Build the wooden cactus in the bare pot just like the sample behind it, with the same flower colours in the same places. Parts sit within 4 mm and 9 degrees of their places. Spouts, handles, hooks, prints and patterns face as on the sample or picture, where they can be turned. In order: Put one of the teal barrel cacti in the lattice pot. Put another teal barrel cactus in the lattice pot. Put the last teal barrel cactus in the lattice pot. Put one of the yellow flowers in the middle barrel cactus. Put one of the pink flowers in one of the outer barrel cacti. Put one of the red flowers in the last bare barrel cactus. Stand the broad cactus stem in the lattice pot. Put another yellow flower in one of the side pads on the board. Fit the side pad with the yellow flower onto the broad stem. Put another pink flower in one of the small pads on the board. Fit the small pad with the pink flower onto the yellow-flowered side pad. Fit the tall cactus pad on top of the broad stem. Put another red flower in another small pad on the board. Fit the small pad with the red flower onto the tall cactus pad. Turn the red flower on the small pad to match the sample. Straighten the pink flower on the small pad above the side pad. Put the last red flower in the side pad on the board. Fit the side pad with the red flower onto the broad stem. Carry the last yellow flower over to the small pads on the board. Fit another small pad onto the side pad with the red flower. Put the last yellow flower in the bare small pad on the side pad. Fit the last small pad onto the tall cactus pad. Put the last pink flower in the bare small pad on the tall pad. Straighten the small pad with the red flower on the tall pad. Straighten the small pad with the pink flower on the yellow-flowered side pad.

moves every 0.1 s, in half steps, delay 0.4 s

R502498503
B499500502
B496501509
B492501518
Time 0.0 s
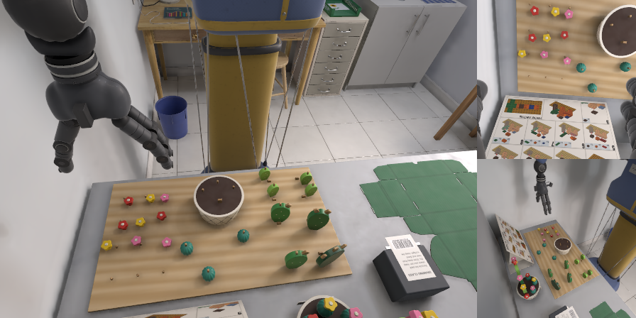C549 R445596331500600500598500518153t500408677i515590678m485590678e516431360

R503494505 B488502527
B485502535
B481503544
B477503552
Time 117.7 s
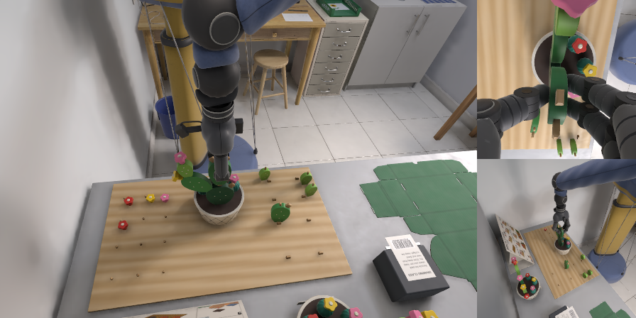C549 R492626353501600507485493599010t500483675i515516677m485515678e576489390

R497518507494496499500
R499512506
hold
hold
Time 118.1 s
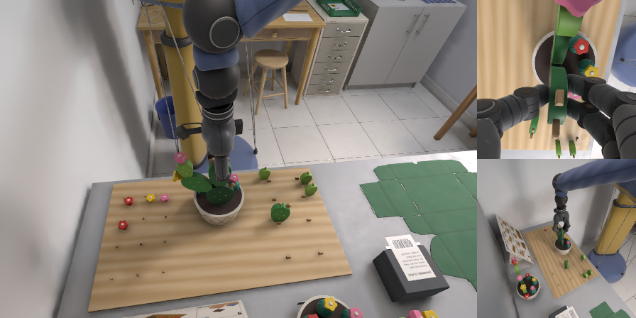C549 R492628353502600506482494598010t500483675i515516677m485515678e577490390

hold
R499506503t500510496i500493497m500492497
R499502503t500499500i500499500m500499500
R499500503t500498500i500501500m500501500
R498498504t500497500i500502500m500502500
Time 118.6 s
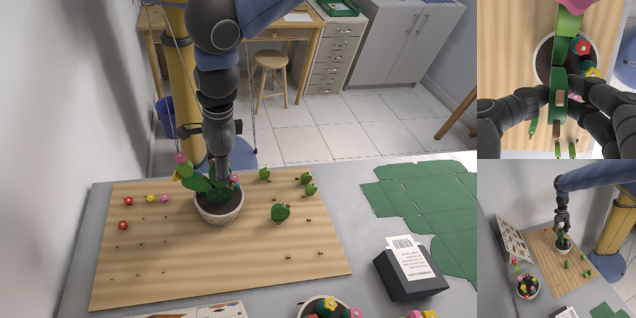C549 R492629354502600504481497598010t500483675i515516677m485515677e577491391

R498496504t500497500i500504500m500504500
R498488504
R498466504m500504500
R496440505500502500500t500498500i500502500m500503500
R491414508500510500500t500498501
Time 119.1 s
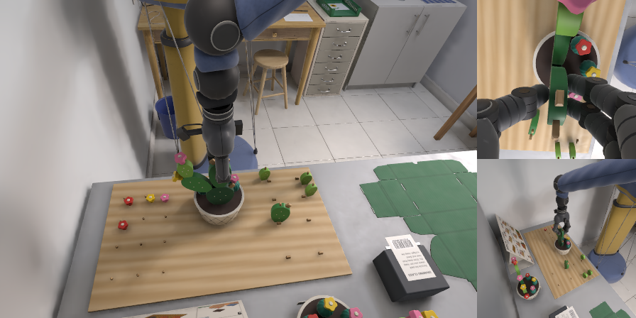C549 R492629354502600504481496598014t500481676i515518678m485517678e577491391

R486400515498518501500t500498501
R467414533498524501500
R443442552500526500500t500499500m500501500
R423484558500528500500
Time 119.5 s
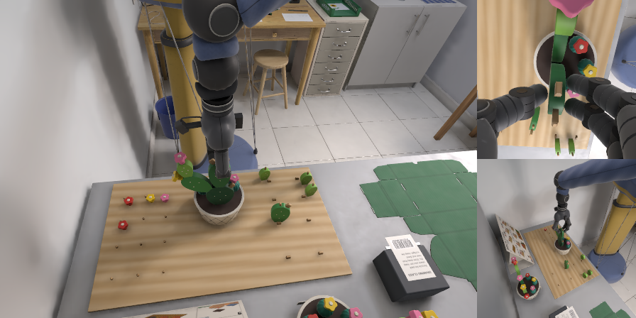C549 R492623354502600504481496598021t500478676i515521678m485521678e578487392

R414520555501528502500
R409546544501528502500
R412556534498528501500
R413562526498528501500
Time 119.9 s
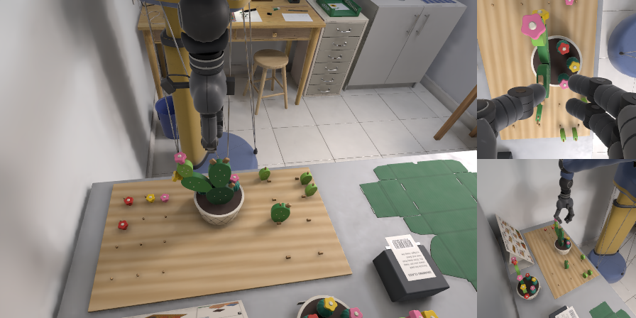C549 R487607359502600503495497600024t500476676i515522677m485522678e576475393

R414566520499528503500
R416570512499528503500
R419572505498526501500e408548437
R420574497498526501500e404546442
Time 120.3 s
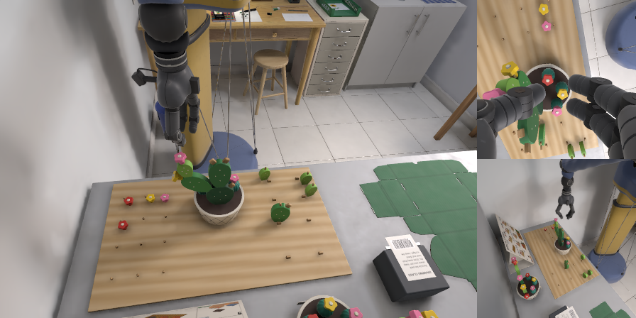C549 R467614369502600502518498598025t500476676i515522678m485523678e563482379

R424576492498528501500e408552452
R428578487498528501500
R433576481498526501500
R434578475498528501500
